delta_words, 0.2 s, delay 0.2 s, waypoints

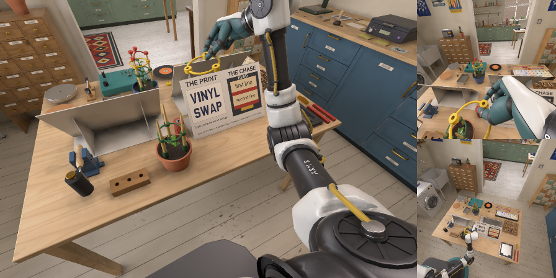R -1 234 551, -61 77 -16, -25 0 97, 8, tips 16 30 124, 15 64 125, 7 44 67, -10 42 60, -21 40 54. Base. Head -27 47. Camera 671, 1 74 67, 100 -1 0

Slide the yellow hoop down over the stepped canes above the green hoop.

R left 74 down 10 near 18 ccw 18 close 8t500505499i501495499m500500500r500500500l501500501 B500499500
